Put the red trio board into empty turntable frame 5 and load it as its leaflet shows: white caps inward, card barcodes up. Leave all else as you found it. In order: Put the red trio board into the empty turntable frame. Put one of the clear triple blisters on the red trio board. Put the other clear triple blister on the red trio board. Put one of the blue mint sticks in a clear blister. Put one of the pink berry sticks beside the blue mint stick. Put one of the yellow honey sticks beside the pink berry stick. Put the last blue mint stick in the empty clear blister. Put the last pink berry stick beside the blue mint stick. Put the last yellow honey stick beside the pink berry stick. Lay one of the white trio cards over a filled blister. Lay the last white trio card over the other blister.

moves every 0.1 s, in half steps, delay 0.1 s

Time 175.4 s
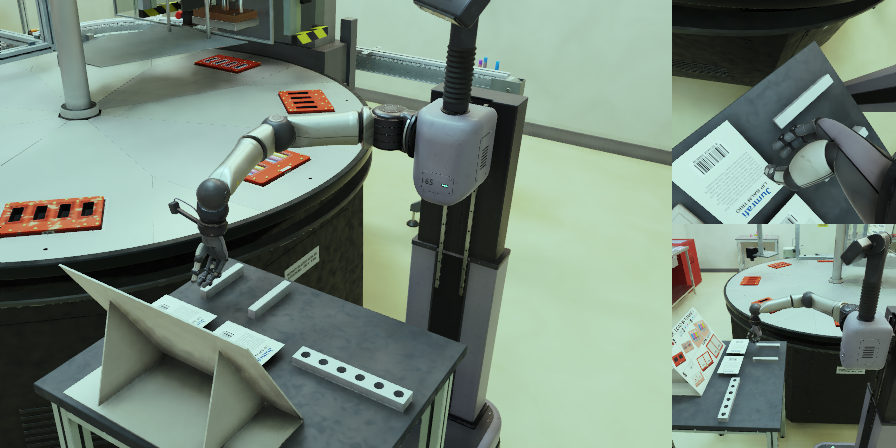C528 R429710571465573441537568563020t512523604i520555606m505556605r492534555e466651647

R503498502
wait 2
R496512495501500498500
R491528488502500497500
R483548480506500495500
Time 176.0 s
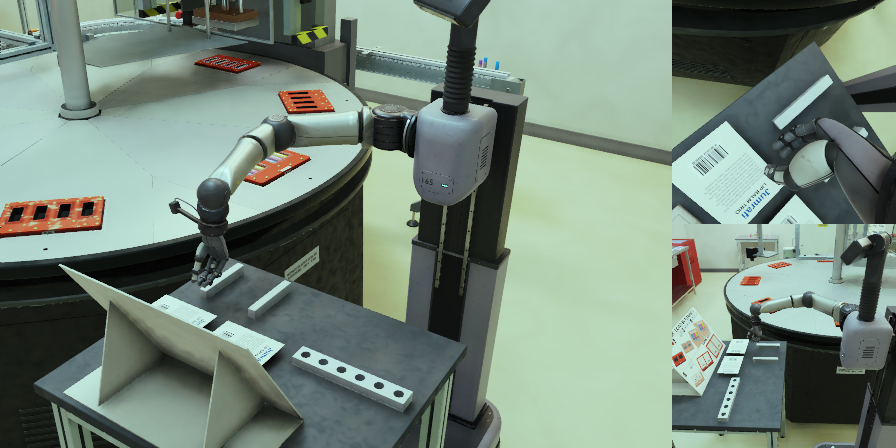C528 R429711571466573441537568563020t512523604i520555606m505556605r492534555e467652646

R479560474508500496500
R480556473
R485544476
R488524479
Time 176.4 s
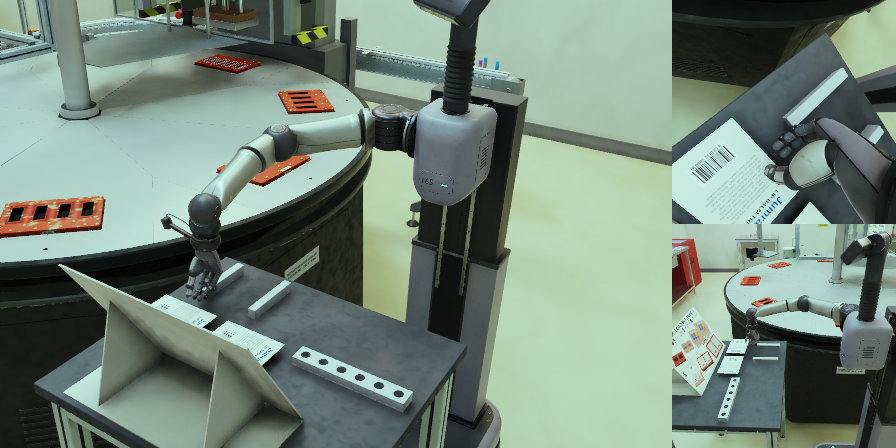C528 R426720567468576444539565566020t512523604i520555606m505556605r492534555e470656636

R490510480500500500500
R494502485
hold
hold
